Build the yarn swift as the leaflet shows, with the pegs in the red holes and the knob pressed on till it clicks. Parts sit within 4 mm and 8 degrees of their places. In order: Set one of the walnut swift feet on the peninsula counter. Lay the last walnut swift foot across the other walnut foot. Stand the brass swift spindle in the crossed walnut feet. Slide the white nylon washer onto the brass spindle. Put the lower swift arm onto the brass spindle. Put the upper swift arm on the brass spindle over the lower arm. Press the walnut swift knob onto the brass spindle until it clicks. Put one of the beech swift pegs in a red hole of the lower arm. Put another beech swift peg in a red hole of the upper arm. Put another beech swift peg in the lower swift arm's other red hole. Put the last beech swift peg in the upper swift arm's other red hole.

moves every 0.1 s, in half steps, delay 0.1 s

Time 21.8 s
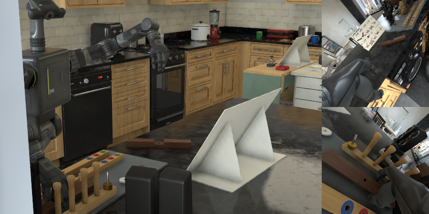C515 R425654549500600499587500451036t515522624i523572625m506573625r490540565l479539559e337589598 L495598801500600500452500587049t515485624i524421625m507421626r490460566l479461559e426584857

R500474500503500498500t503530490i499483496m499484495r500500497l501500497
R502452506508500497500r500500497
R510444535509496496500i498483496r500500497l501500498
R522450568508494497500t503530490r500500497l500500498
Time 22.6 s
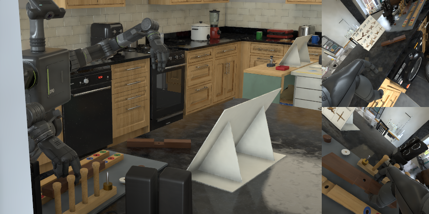C515 R431643569503600505590500456034t515523624i524572626m506572625r490540558l479540553e333586599 L495598801500600500452500587049t515485624i524421625m507421626r490460566l479461559e426584857

R534498609502490499500r500501499l500501499
R534498609502490499500
R534498609503490500500
R536496607503490500500r499501499l500501499
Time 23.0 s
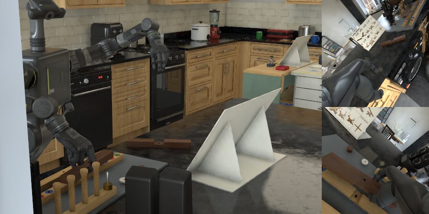C515 R438643591503600505593499462034t515523624i524572626m506572625r490541557l478540552e335587598 L495598801500600500452500587049t515485624i524421625m507421626r490460566l479461559e426584857

R538496606501490502500
R541496604500490500500
R546496605502488499500e569526489
R550496602502488499500
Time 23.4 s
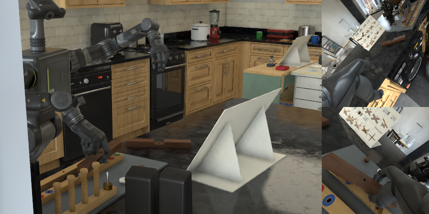C515 R446642612502600505595500469034t515523624i524572626m506572625r490542556l478541551e344591596 L495598801500600500452500587049t515485624i524421625m507421626r490460566l479461559e426584857

R553496600502490499500
R554498599501490502500
R558496597501490502500
R563496593500490500500
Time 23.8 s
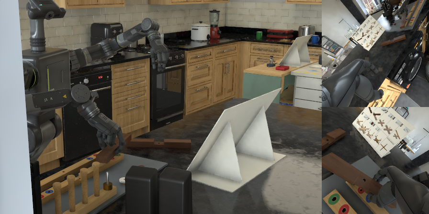C515 R457642632501600506597500476034t515523624i524572626m506572625r490542556l478541551e361598595 L495598801500600500452500587049t515485624i524421625m507421626r490460566l479461559e426583857

R566496591502490499500
R567496589502490499500
R571496587500490500500e605516540
R571496584500490500500e603508546
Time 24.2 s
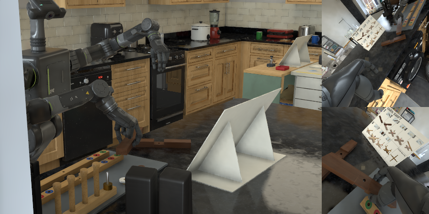C515 R471642651501600507599501483034t515523624i524572626m506572625r490542556l478541551e383604600 L496598801500600500452500587049t515485624i524421625m507421626r490460566l479461559e426583857

R573494583500490497500
R570496583500490497500
R572496582502490499500
R569498578502490499500
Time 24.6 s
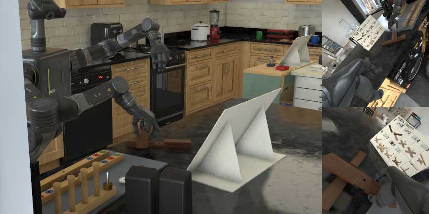C515 R486641668500600506600500490034t515523624i524572626m506572625r490542556l478541551e404606610 L496599801500600500452500587049t515485624i524421625m507421626r490460566l479461559e426584857

R556514563
R537530545499496498500
R517538520
R504530505500498497500e502510506
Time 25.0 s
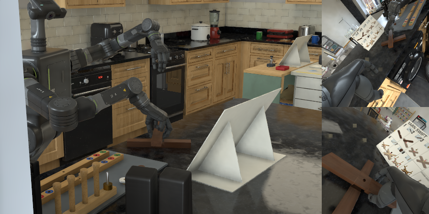C515 R497646680499600506600501495034t515523624i524572626m506572625r490542556l478541551e416608622 L496599801500600500452500587049t515485624i524421625m507421626r490460566l479461559e426584857

R498516497
hold
R496498498
hold
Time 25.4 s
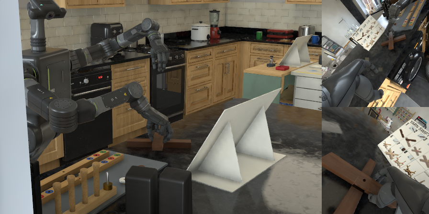C515 R498649680500600506600500495034t515523624i524572626m506572625r490542556l478541551e417610623 L496598801500600500452500588049t515485624i524421625m507421626r490460566l479461559e426583857

hold
hold
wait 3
R496496498
R495496496
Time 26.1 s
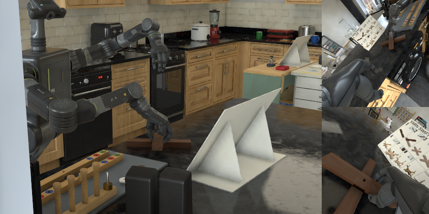C515 R497649680501600506600500495034t515523624i524572626m506572625r490542556l478541551e416610622 L496599801500600500452500587049t515485624i524421625m507421626r490460566l479461559e426583857

hold
Rt502531490r500501499
R497496500
hold
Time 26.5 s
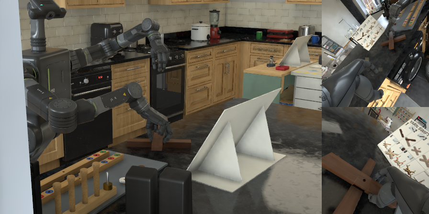C515 R497649680501600506600500495034t515523624i524572626m506572625r490542556l478541551e416610622 L496599801500600500452500587049t515485624i524421625m507421626r490460566l479461559e426583857

hold
R500498500503498500500
R500502500
R499506498
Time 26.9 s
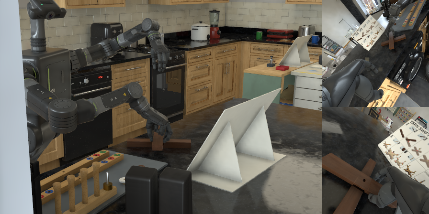C515 R497649680500600507600500496034t515523624i524571626m506572625r490543556l478541551e416610622 L496599801500600500452500587049t515485624i524421625m507421626r490460566l479461559e426583857

R497508500
R497508500
R497508500
R496510498
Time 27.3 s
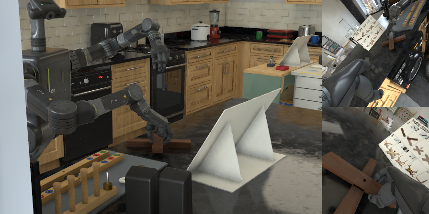C515 R497651680500600507600500496034t515523624i524571626m506572625r490543556l478541551e416611622 L496599801500600500452500587049t515485624i524421625m507421626r490460566l479461559e426583857

R496510498
R498510497
R499508498
R497510500
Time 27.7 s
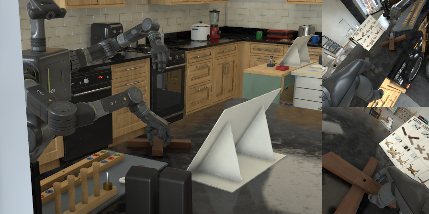C515 R497654680500600507600500496034t515523624i524572626m506572625r490543556l478541551e415612622 L496599801500600500452500587049t515485624i524421625m507421626r490460566l479461559e426583857

R496510498
R496508498
R498506497
R497502500500498500500
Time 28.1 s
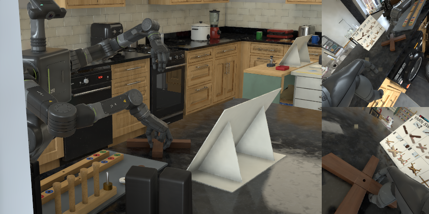C515 R497656680500600507600500496034t515523624i524571626m506572625r490543556l478541551e415613622 L496599801500600500452500587049t515485624i524421625m507421626r490460566l479461559e426583857

hold
hold
R499498498
hold
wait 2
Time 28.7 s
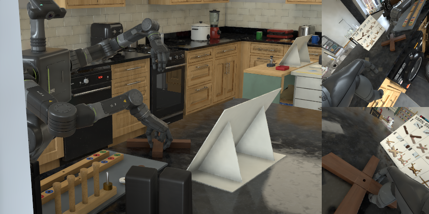C515 R497656680500600507600500497034t515522624i524571626m506571625r490543556l478541551e415613623 L496599801500600500452500587049t515485624i524421625m507421626r490460566l479461559e426583857

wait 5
Rt501516496i499491498m500493498
R497502500t501500500i500499500m500499500
Rt500499500i500501500m500501500
Rt500499500i500502500m500502500
R496502498t500499500i500502500m500502500
Rt500498500i500503500m500503500
Rt500493500i500506500m500507500r500499504l500500502
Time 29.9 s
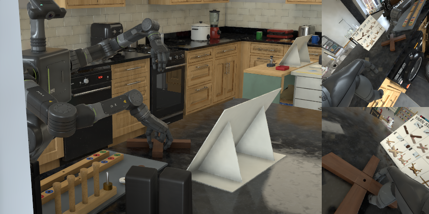C515 R497656680500600507600500497039t515520624i524574626m506574625r490543556l478541551e415614623 L496599801500600500452500587049t515485624i524421625m507421626r490460566l479461559e426583857

Rt500494500i500505500m500506500r500499503l500499503
Rt500497500i500503500m500502500r500498507l501497504
Rr500499504l501498505
Rl500500503
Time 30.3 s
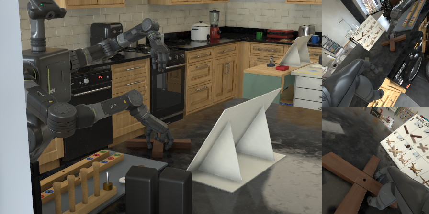C515 R497657680500600507600500497051t515514624i524579626m506580625r490541560l478540554e415614623 L496599801500600500452500587049t515485624i524421625m507421626r490460566l479461559e426583857

Rr500500502l500500503
Rr500500502
Rr500500502l501500502
Rr500500502
R497494500
R497474500
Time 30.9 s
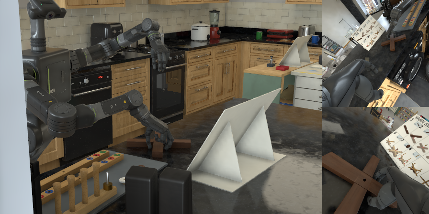C515 R497657680500600507600500497049t515515624i524579626m506579625r490541565l479539559e415614623 L496599801500600500452500587049t515485624i524421625m507421626r490460566l479461559e426583857

R495452494r500500501
R488440467500496500500
R477442438500492500500
R470456411499488498500
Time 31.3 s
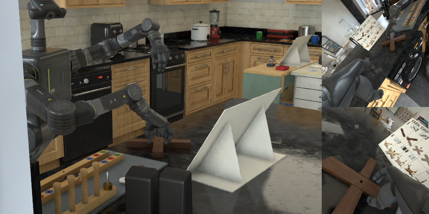C515 R496649678500600507600500498049t515515624i524579626m506579625r490540566l479539559e414610621 L496599801500600500452500587049t515485624i524421625m507421626r490460566l479461559e426583857

R464470400497486500500
R462480397498484501500e430478444
R463482398498484501500e429478450
R464480395499486498500e427480454
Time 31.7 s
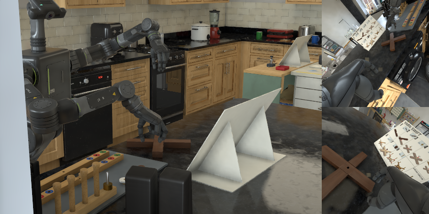C515 R490642659499600506600500507049t515515624i524579626m506579625r490540566l479539559e402606609 L496598801500600500452500588049t515485624i524421625m507421626r490460566l479461559e426583857

R465482397499486498500
R465482397500486500500
R463482398498486501500
R464482395497486500500
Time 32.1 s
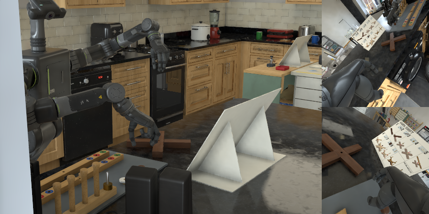C515 R483639639500600505598499517049t515515624i524579626m506579625r490541566l479539559e388602601 L496599801500600500452500587049t515485624i524421625m507421626r490460566l479461559e426584857

R464482395497486500500
R464482395497486500500
R463482398497484500500
R464482400498484501500
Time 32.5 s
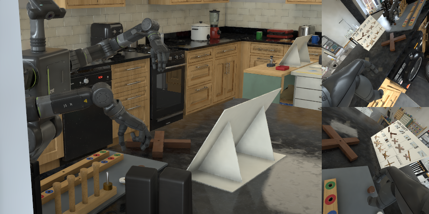C515 R475635617500600503596499527049t515515624i524579626m506579625r490540566l479539559e377600598 L496598801500600500452500587049t515485624i524421625m507421626r490460566l479461559e426584857

R465480397498486501500e481484494
R465480397497486500500
R464480395497486500500
R464482400497484500500
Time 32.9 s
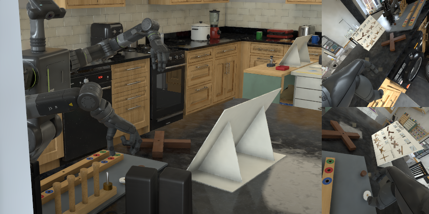C515 R468632596500600502593500537049t515515624i524579626m506579625r490540566l479539559e372598596 L496598801500600500452500587049t515485624i524421625m507421626r490460566l479461559e426583857

R464484403497486500500
R471496415497488500500
R476508433498490501500
R486520461
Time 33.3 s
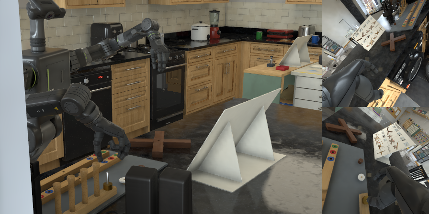C515 R461629577500600501589500546049t515515624i524579626m506579625r490540566l479539559e374597597 L496598801500600500452500587049t515485624i524421625m507421626r490460566l479461559e426584857

R494524485
R499518498
hold
R498498501499500498500
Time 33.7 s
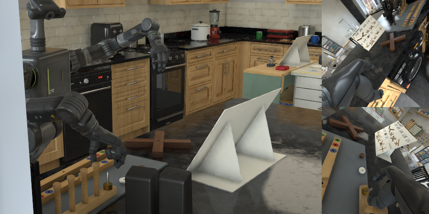C515 R459634572499600500588500548049t515515624i524579626m506579625r490540566l479539559e376598597 L496598801500600500452500587049t515485624i524421625m507421626r490460566l479461559e426584857

hold
hold
hold
R500498500
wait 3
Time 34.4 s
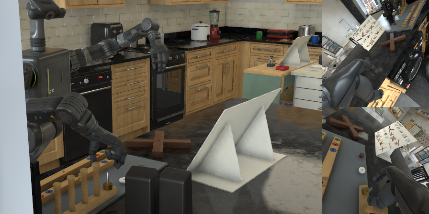C515 R459634571500600500588500548049t515515624i524579626m506579625r490540566l479539559e376598597 L496598801500600500452500587049t515485624i524421625m507421626r490460566l479461559e426584857

hold
hold
R500498503
hold
R500498503
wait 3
R500516500500494500500t500501500i500499500
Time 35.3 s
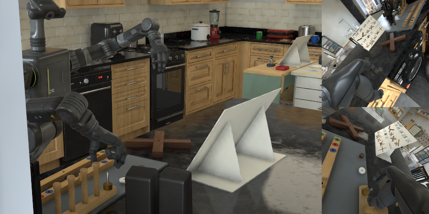C515 R459634572500600500588500548049t515515624i524579626m506579625r490540566l479539559e375598597 L496598801500600500452500587049t515485624i524421625m507421626r490460566l479461559e426584857

R502534499500488500500t501509499i500495499m500496499r500500499
R503550500t500502500i500498500m500498500r500499500
R500554500t500506500i500496500m500497500r500500499
R498552501t501515497i499492499m500492499r500500498l500500498e497512500
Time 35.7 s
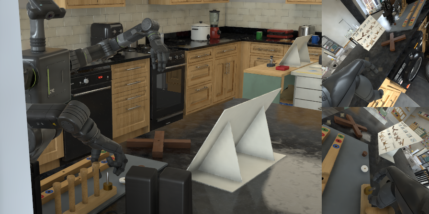C515 R460641572500600500585500553042t515519624i524576625m506576625r490540566l479539559e377600598 L496598801500600500452500587049t515485624i524421625m507421626r490460566l479461559e426584857

R498540501t500502500i500498500m500499500r500500501l500499500
R498522501500500500500t500495500i500502500r500500501l500500501
Rt499489501m500504501
R500498500t499494501
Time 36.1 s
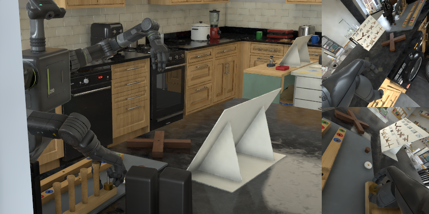C515 R459649572500600500585500553038t515522624i523574625m506574625r490540566l478539559e377602598 L496598801500600500452500587049t515485624i524421625m507421626r490460566l479461559e426583857

hold
hold
Rt500507500i500495500m500495500
Rt500512500i500489500m500489500
Rt500506500i500494500m500494500
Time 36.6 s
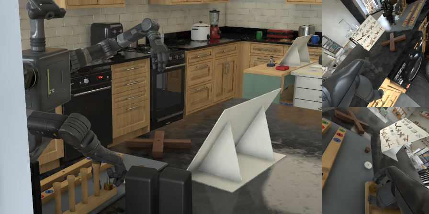C515 R459649572500600500585500553041t515519625i523574625m506575625r490540566l478539560e377602598 L496598801500600500452500587049t515485624i524421625m507421626r490460566l479461559e426583857

Rt501510498i500496499m500496499r500500499l501500499
Rt502520494i499492498m500492497r500500497l501500497
Rt503530489i498486496m499486495
R500486503t503529489i498486496m499486495r500500497
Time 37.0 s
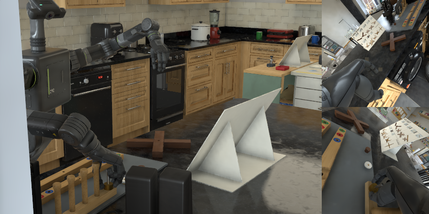C515 R459649572500600500585500553022t515529624i523566625m506567625r490540565l479539559e377602598 L496598801500600500452500587049t515485624i524421625m507421626r490460566l479461559e426583857

R500462503m499486494r500500497l500500498
R505442516m500486494l501500498
R512432541t502527489r500500497l501501498 L498498501
R521446569t502526490m500487495r500500497l500501498
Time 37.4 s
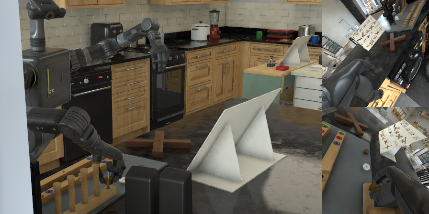C515 R460643572500600500585500553020t516531624i523565625m505566625r490540561l479539556e377600598 L496598800500600500452500587049t515485624i524421625m507421626r490460566l479461559e426583857

R527470592t502525490i499488496l500500498
R530492602t501524491r500501497l500500498
R530498606t501523492i499489497m500488496l500501498e497502500
R532498605502500499500t501522492e506500501
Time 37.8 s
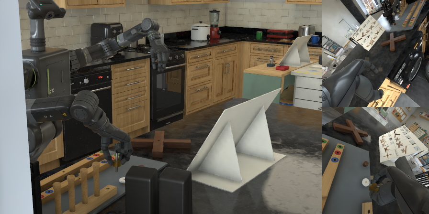C515 R465636589500600500585500553020t516531624i524565625m506566625r490540558l479540553e374600597 L496598801500600500452500587049t515485624i524421625m507421626r490460566l479461559e426583857

R532496605t501521492i498490497r500501499l500501499e515502504
R533498607t501520493m500489495l500501499e522506506
R532496605502500499500t501519493i499491497r499501499
R530498606t500519494m500489496r499501499
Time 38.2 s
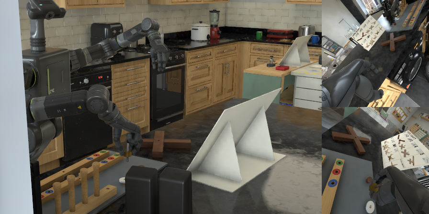C515 R472636611500600500585500553020t515531624i523565625m506567625r490541557l478542551e377600598 L496598801500600500452500587049t515485624i524421625m507421626r490460566l479461559e426583857

R530496606r500502499
R531498608t501521493m500489496
R532496605502500499500r500501500
R531496604e554502523
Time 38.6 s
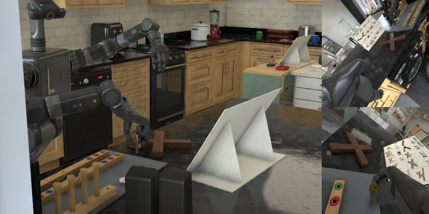C515 R479636633500600501585500553020t515531624i524565625m506566625r490543556l478542551e386602600 L496598801500600500452500587049t515485624i524421625m507421626r490460566l479461559e426584857

R530498606t501520493e557500528
R531498604e561500533
R531496604
R530498606
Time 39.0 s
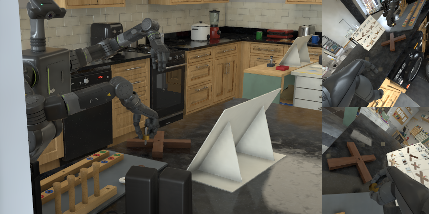C515 R486636654500600501585499553020t515531624i524565625m507567625r490543556l478542551e398602606 L496598801500600500452500588049t515485624i524421625m507421626r490460566l479461559e426583857

R529496605500500497500
R531496604
R530496602
R526506590e553500553
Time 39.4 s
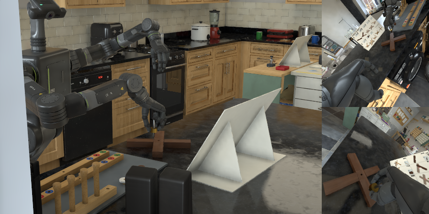C515 R493636676501600501585499553020t515531624i524565625m507567625r490543556l478542551e411603616 L496599801500600500452500587049t515485624i524421625m507421626r490460566l479461559e426583857

R518526569e538506542
R509536540
R502536516
R498522501
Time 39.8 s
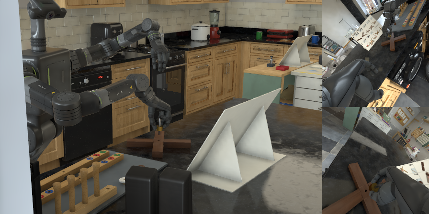C515 R498640691500600501585499553020t515531624i524565625m507567625r490543556l478542551e420605625 L496599801500600500452500587049t515485624i524421625m507421626r490460566l479461559e426583857

R496510498
hold
hold
Rt502520493
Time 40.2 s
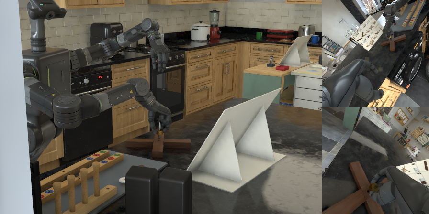C515 R498644691501600501585499553020t515531624i524565625m507567625r490543556l478542551e420606625 L496598801500600500452500588049t515485624i524421625m507421626r490460566l479461559e426583857

hold
hold
hold
hold
hold
